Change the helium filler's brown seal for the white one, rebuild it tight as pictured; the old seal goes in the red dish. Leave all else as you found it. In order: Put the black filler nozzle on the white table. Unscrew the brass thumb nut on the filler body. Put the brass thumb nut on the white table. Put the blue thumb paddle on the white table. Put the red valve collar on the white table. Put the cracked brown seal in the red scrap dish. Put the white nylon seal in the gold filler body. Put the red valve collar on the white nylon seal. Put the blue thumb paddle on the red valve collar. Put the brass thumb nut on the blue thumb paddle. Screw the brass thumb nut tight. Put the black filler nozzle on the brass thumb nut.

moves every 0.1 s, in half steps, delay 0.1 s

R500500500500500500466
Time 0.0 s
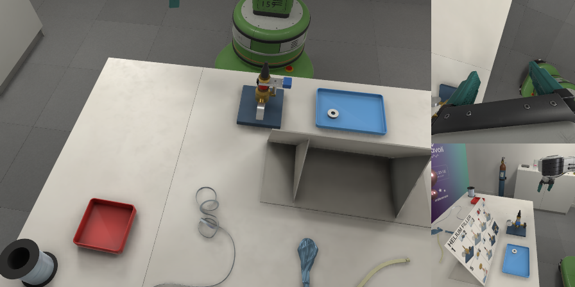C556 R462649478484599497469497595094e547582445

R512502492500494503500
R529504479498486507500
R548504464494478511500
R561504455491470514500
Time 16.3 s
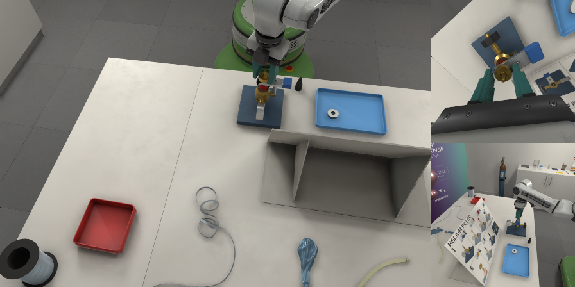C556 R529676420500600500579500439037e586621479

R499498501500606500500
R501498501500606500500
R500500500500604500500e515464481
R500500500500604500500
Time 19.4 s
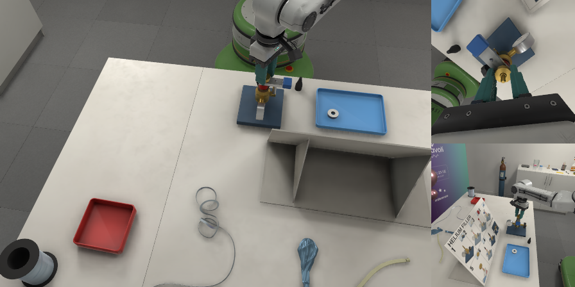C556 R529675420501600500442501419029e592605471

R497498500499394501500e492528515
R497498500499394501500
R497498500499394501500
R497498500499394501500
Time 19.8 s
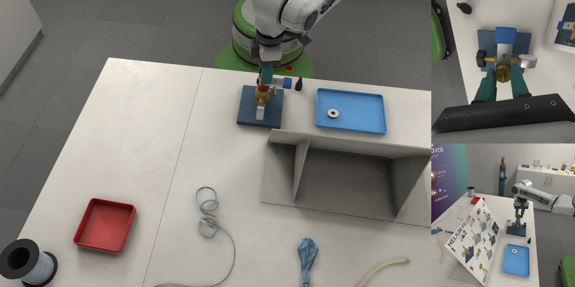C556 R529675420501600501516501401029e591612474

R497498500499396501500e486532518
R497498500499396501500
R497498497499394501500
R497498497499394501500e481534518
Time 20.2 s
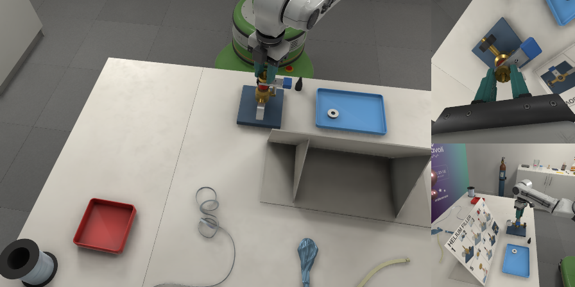C556 R529675420500600501580500441029e588619478

R497498497499394501500
R499498499499394501500
R499498499497394500500e474530519
R500498497500394500500
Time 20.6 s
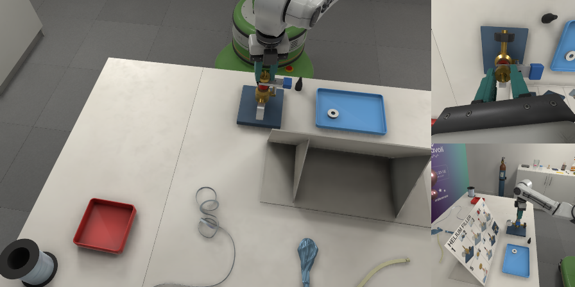C556 R529675420500600500599500515029e583626482

R500498497500394500500
R500498497499394499500
R500498497499394499500e471526516
R500498497500394500500
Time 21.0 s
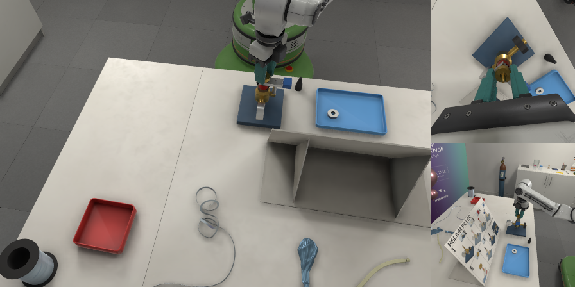C556 R529675420500600500560500580029e576633486

R501498499500394500500
R501498499499394499500e470522514
R501498499500394500500
R501498499500402500510
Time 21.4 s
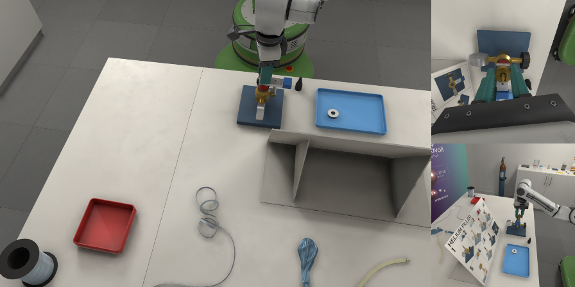C556 R529675420500600500485500599029e569638489

R501498499499438499508
hold
R503500500500496500500e507498499
hold
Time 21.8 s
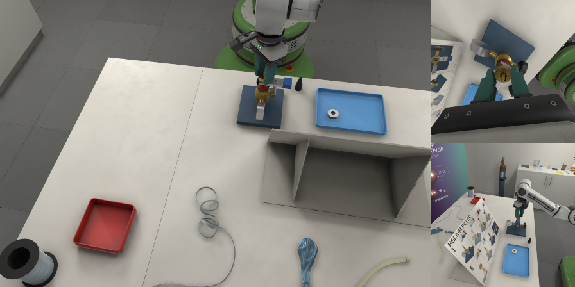C556 R529675419500600500450500587035e565641491

R499500501
R497498500500508500500
R500498500500544500500
R500500500500584500500
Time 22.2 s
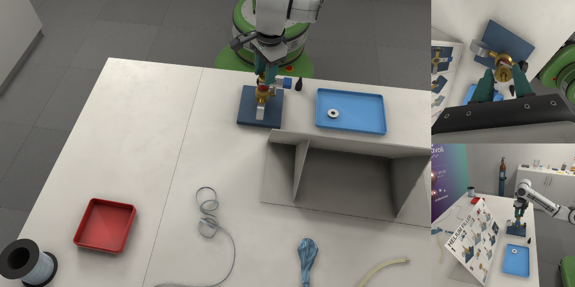C556 R529675420500600500455500589037e566640491

R499500501500602500500e533480489
R500500500500604500500
R501498501500604500500
R499498501500606500500e535474485
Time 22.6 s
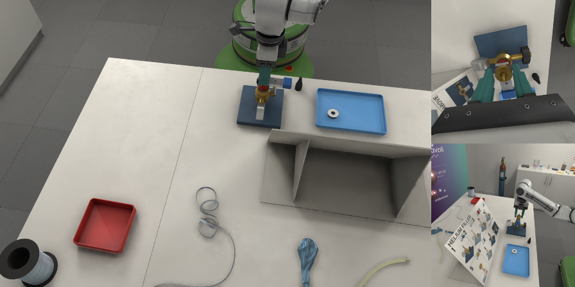C556 R529675419500600500528500596037e572636488

R500498500500606500500
R500500500500604500500
R500500500501604501500e529470481
R500500500501604501500
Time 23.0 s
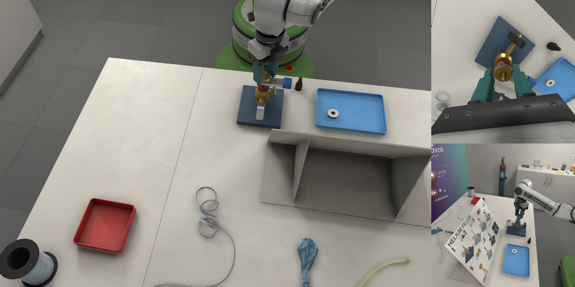C556 R529675420500600500588500548037e578631485

R500498500500604500500
R499498501500606500500e528466480
R500498500500606500500
R501500501500604500500
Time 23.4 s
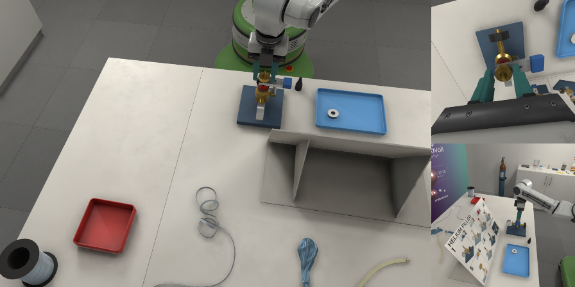C556 R529675420500600500596500471037e584624481

R499500501500604500500
R500498500500604500500e518462481
R500498500500604500500
R500500500500604500500
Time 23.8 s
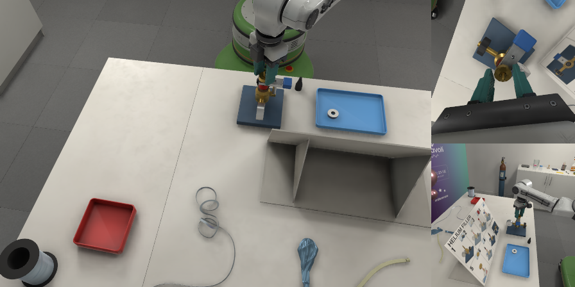C556 R529675420500600500548500412037e589616477

R499500501500606500500
R500498500500606500500e512464481
R500498500500604500500
R500498500500604500500
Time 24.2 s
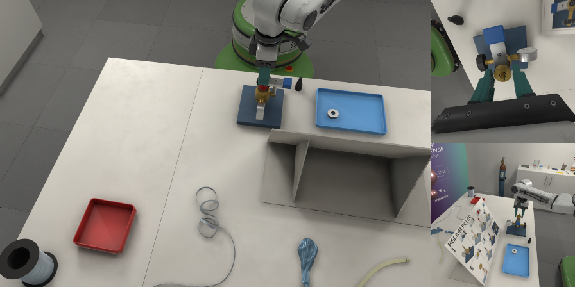C556 R529675420500600500472500404037e591609473

R501500501500606500500
R500500500500606500500
R500500500500604500500e505468485
R500498500500604500500
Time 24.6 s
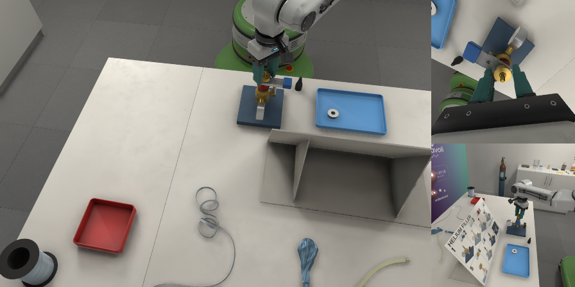C556 R529675420501600500412500452037e593603470

R500498500500604500500
R500498500500598500500
R500500500501562501500
R500500500
